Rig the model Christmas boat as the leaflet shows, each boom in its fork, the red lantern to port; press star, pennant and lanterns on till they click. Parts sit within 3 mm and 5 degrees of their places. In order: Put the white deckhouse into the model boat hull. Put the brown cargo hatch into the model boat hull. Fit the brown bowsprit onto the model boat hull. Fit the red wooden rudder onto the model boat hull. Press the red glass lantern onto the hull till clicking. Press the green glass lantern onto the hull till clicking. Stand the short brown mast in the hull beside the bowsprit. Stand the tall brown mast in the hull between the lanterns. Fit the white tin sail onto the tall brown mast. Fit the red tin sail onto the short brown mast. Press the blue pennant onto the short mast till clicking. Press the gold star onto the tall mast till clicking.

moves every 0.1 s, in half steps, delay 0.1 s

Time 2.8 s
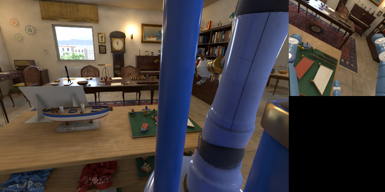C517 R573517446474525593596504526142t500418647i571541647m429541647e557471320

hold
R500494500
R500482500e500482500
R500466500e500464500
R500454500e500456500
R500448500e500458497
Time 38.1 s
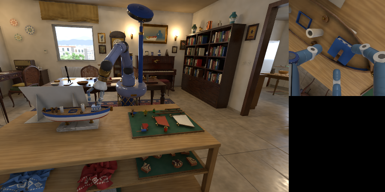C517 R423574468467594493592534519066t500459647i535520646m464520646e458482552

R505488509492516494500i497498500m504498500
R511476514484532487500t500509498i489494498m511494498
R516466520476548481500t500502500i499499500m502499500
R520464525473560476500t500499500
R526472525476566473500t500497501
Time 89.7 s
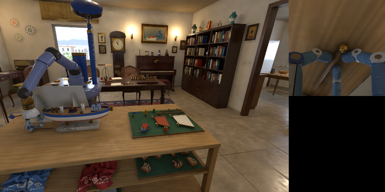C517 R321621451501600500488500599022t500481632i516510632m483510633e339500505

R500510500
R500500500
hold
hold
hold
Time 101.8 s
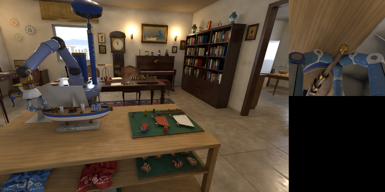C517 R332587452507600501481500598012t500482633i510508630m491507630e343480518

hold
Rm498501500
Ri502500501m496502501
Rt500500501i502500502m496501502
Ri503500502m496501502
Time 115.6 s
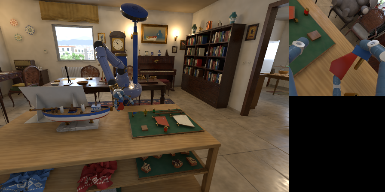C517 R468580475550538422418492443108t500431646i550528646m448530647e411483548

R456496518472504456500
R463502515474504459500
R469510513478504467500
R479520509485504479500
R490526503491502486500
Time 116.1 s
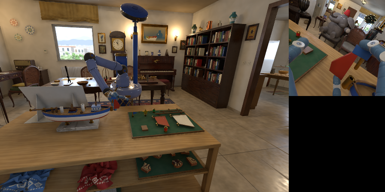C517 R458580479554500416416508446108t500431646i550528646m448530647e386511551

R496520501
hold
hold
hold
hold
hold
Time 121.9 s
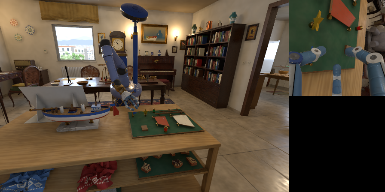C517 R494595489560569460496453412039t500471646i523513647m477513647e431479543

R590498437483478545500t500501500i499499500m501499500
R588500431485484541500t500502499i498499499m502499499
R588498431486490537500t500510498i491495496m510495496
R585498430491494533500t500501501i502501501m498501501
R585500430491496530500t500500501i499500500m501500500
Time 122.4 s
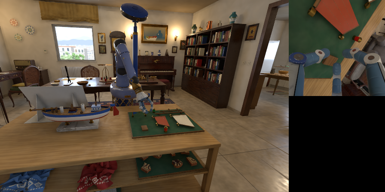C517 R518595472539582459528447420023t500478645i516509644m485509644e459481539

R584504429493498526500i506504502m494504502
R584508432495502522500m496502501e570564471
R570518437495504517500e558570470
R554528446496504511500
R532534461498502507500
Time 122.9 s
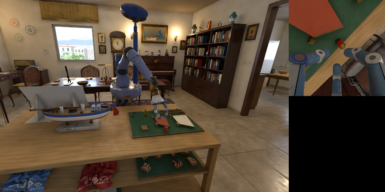C517 R537597457524587456537450422033t500475646i521513646m479512646e474494533

R514536476497502503500
R501524489
hold
hold
hold
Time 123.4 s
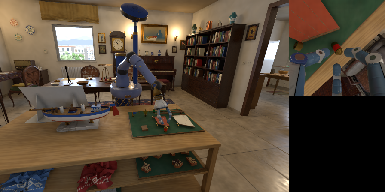C517 R540603453522586455538450422034t500475646i522513646m478512646e479504530

hold
R504514492
R507528484502500499500
R509534480
R506532479
R506526485500500500500
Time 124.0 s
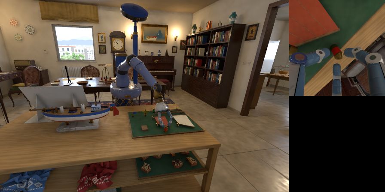C517 R541608450522587456537450422034t500475646i522513646m478512646e480510528

R505520491
R503510495
hold
hold
Rt500501500i499499500m502499500
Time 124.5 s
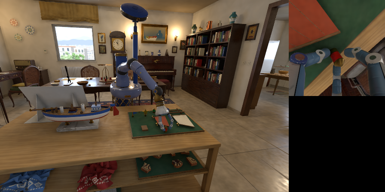C517 R542612448522587456537451422033t500476646i522513646m478512646e481516526

Rt500504500i497498500m504498500
hold
Rt500504500i497498500m504498500
Rt500504500i497498500m504498500
Ri497498500m504498500
Rt500504500i497498500m504497500
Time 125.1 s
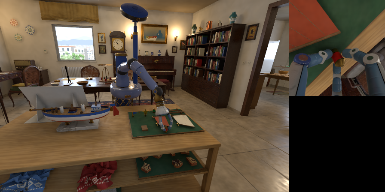C517 R542612447522587456537450422022t500482646i517510646m484510647e481516526

Rt500504500i496498500m500499500
Rt500503499i495497498m506497497
Rt500511494i485492491m516491490
Rt500517490i478487485m524486484
Rt500513493i483491490m519490489
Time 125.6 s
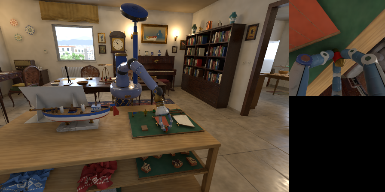C517 R542612448522587456537450422016t500485645i515508645m486508646e481516526

hold
Rt500511494
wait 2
R498474501498500501500
R493446501
R467434504500504503500t500513493i482492490m520491489
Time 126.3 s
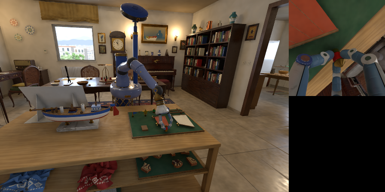C517 R542607448522587455538450422016t500485645i515508645m486507646e480511527

R439438504504508505500
R416446504506512508500t500515492i480491488m522489487
R401456506506514508500t500517491i477489486m524488484
R396462505508516506500t500517490i476489485m525487483
R393464505508518506500e445456512
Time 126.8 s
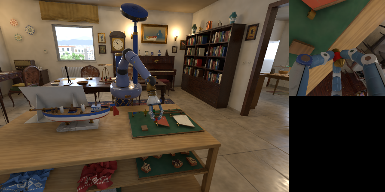C517 R519593449513589457531455416015t500486645i515508645m486508646e469495531

R394466506507520505500
R394466506505520506500
R396464505505520506500
R396464505505522503500
R394466506504522502500
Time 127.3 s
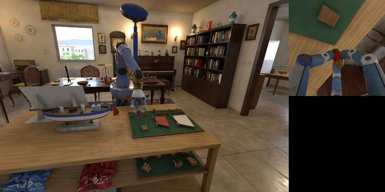C517 R491584450501591459517459410015t500486645i515508645m486508646e456484536

R396466505503522503500
R396464505501524502500
R397464507501526502500e458476524
R397466507503526500500m526488483e459480523
R397466504500526500500e465480524
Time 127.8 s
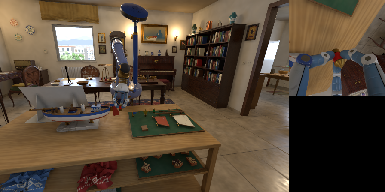C517 R462574452492592461497461408015t500486645i515508645m486508646e445476543

R397464504499526498500
R397464507499526498500
R397464507497526500500
R397468507496526498500
R396472505497528497500
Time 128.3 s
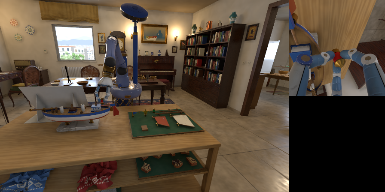C517 R434565453484591462474459413015t500486645i515508645m486508646e437471549

R394482506499528496500
R396502505501528494500
R403526505503526495500t500516491i475490485
R422546502505522496500
R443554503505516496500
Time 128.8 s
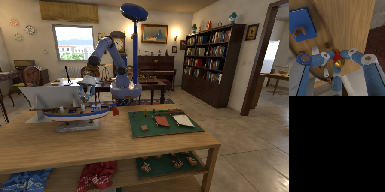C517 R408568454480593468451462421015t500486645i514508645m486508646e428475547

R467550501503508497500
R484542500502504499500
R497524500
hold
hold
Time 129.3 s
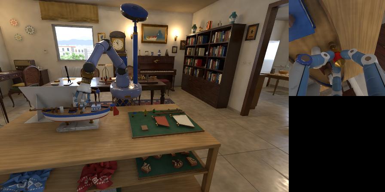C517 R403577454480593470447464423015t500486645i514508645m486508646e426480544

hold
hold
R500502500498500501500m527489483
R501506502
R501510502498500501500
R501510502498500501500
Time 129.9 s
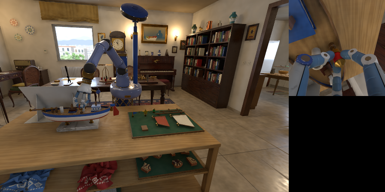C517 R403578454479593469448463423015t500486645i515508645m486508646e426480543

R501510502
R501510502
R500512500e493504498
R500512500498500501500
R500510500
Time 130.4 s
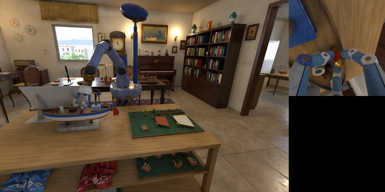C517 R404581454479593469448462423015t500486645i515508645m486508646e426480543

R500510500
R500510500
R500500500
hold
hold
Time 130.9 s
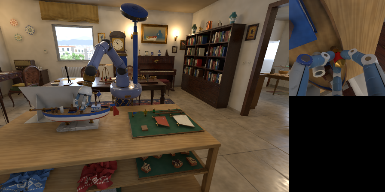C517 R404582454479592468448462424015t500487644i515509645m486509646e426480543

hold
Rt500514492i474490484
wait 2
R500506500
R500510500
R500514500
R500520500502500499500
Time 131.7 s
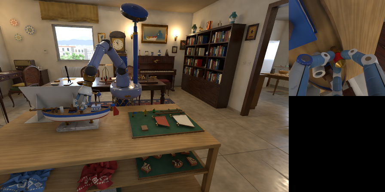C517 R404582454478592468448461424015t500487644i514509645m486509646e426481542

R500524500
R500526500
R500528500t500515492i477485485m524484483
R499528498
R499502498502500499500
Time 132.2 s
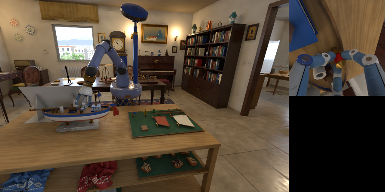C517 R404583455478592467448461424015t500488643i514510644m486510645e426481542

hold
hold
Rt500516491i477487485m525486484
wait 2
R500500500
hold
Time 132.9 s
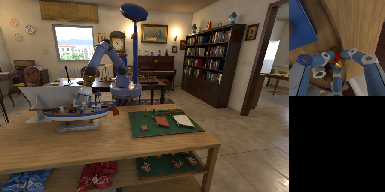C517 R404582454479592468448461424015t500487644i515509645m486509645e426480543

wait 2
Rt500510495i485492492m516491492
Rt500502499i497498499m503498499
Rt500499500i501500500m499500500
Rt500499500i501501500m499501500
Rt500498500i501501500m499501500
Rt500498500i502501500m499501500
Rt500493501i504502500m496502500
Rt500492501i505503500m495502500
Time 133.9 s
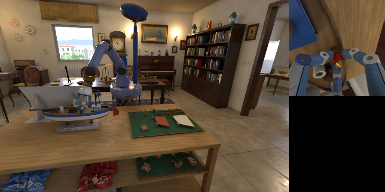C517 R404582454479592468448462424022t500484645i518511646m483510646e426480542

Rt500493501i503502501
Rt500496501
hold
hold
R505478506
R513456515
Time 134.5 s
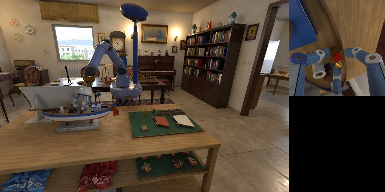C517 R404582455479592468448462424033t500475646i521513646m479512646e427479543

R528436528500502500500
R545428533500506500500
R563434539498508501500
R575448542500510503500
R585472547503510500500
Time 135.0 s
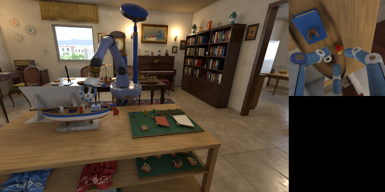C517 R415565463477592467445460427033t500475646i521513646m478512646e437467555

R590494547504508499500
R592512549507506499500
R592522549510504500500
R590526547508504501500
R590528547508502501500e528498503
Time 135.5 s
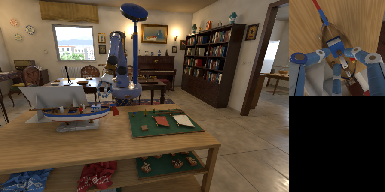C517 R437566475475593473441463428033t500475646i521513646m478512646e446463560

R590528550508500501500
R589528549507500502500
R592528549505498503500
R592528549504498505500
R589526549503496503500
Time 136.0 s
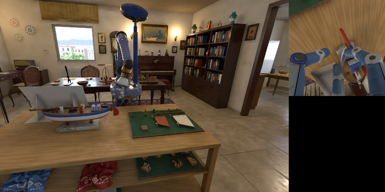C517 R462573489473594478442466426033t500475646i521513646m478512646e455463561

R589526549501496504500
R590526550501496504500
R590528550498494504500
R590528550497494503500
R590526550495494504500e547518498
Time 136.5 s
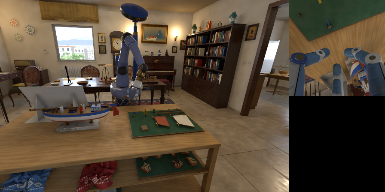C517 R486581503469592477446463424033t500475646i521513646m478512646e468465561

R592526549494494502500
R589528549493494501500
R590528550492494499500
R590526550490496500500
R587528550489496499500
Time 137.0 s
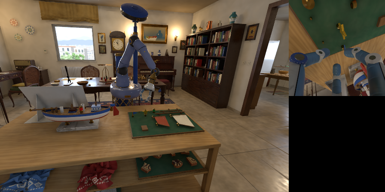C517 R513589518469590469451456424033t500475646i521513646m478512646e487473563

R583532548489496496500
R572538537489498493500
R556544527491500495500
R529542510495500497500
R507536499497498497500
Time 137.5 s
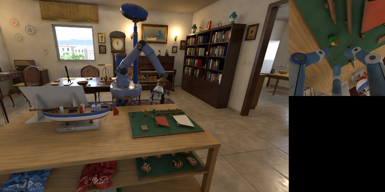C517 R532599528471587460451451428033t500475646i521513646m478512646e501482566

R496522495
hold
R500500500
hold
hold
hold
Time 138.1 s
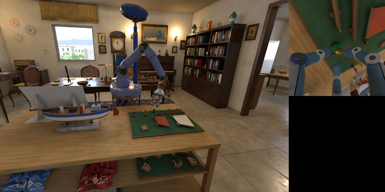C517 R532603527473587459451451428033t500475646i521513646m478512646e502483566

R494512492e501508489
R489528486498500501500e507518484
R487536485
R489534483
R490526488
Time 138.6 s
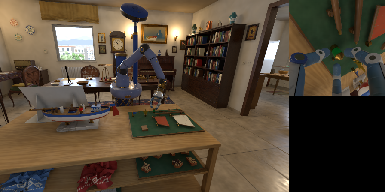C517 R530610524472587459451450428033t500475646i521513646m478512646e504487563

R492518491
R496510495
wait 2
Rt500502500i498498500m502499500
Rt500504500i496497500m504498500
hold
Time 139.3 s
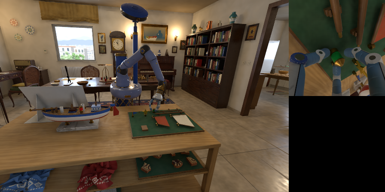C517 R529612522472587459451450428031t500477646i521512646m479512646e505489562

Rt500504500i496498500m504498500
Rt500504500i496498500m504498500
Rt500504500i496498500m504498500
Rt500504500i496497500m504498500
Rt500503499i495497498m505497498
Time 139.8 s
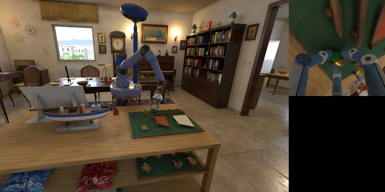C517 R529612522472587459451450428020t500482647i516509647m484509647e505489562

Rt500511494i485491491m515491491
Rt500518490i476486483m523486484
Rt500519489i475486482m525486483
hold
Ri476488484
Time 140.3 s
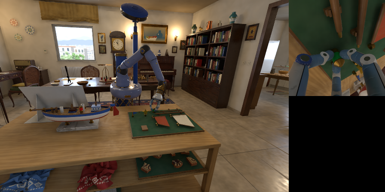C517 R529612522472587459451450428015t500485645i514507645m485507645e505489562

hold
Rm525488484
R500494500
R500472500
R494450499
R471438490505498503500
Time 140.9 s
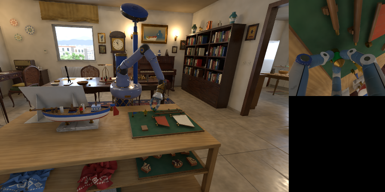C517 R528608522472587459451450428015t500485645i514507645m485508645e504487563

R443438477512496505500
R419446468516498507500
R407456465519498508500
R402462466521498504500
R401464465518500500500
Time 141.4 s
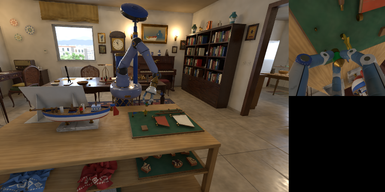C517 R507593515470591470456459420015t500485645i514507645m486508645e483473560

R400464463516502497500
R400464463515502496500e420472493
R401464465512502495500e422476499
R401464465509502492500
R402464466506502492500
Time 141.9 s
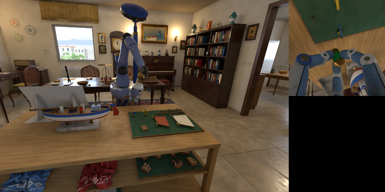C517 R483585506473594481454470416015t500485645i514507645m486508645e466466559

R401464465504502492500t500517491i475489484m525488484
R401466465501502492500
R400466466498500491500
R401464467495498491500
R402464466494498492500
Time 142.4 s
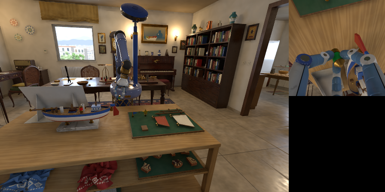C517 R454574495483597482451475416015t500485645i514508645m485508645e448460566

R402464466491496495500
R402464466489496496500
R401464467489494499500
R401466467488492502500m526489483
R401472467488490502500
